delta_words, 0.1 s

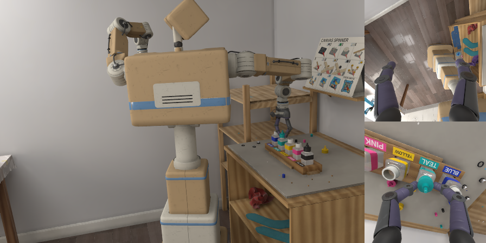R 501 549 1730, 0 100 0, -48 0 88, 28, tips 0 -22 145, 0 22 146. L -234 228 1951, 0 100 0, 99 0 -15, 126, tips 0 75 146, 0 -74 147. Base. Camera 679, -2 24 97, 100 8 0

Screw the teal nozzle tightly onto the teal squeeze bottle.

R down 1 cw 27 close 15t500514495i500481493 L right 0 tipaway 0 B500500500
